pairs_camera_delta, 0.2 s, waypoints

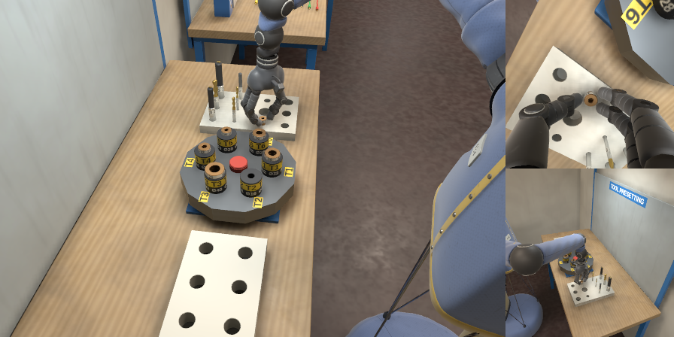R 34 -163 1240, -4 73 69, -90 27 -33, 24, tips 0 -24 176, 15 23 178, -15 22 178. Base. Camera 805, 0 -72 -70

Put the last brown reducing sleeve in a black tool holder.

position x=+0 y=+0 z=+1 rotation rx=+0.0 ry=+0.0 rz=+0.0 grip=-7 thumb thumb_x=+0 thumb_y=+4 thumb_z=+0 index index_x=+0 index_y=-4 index_z=+0 middle middle_x=+0 middle_y=-4 middle_z=+0 | base forward=+0 left=+0 turn_left=+0.0
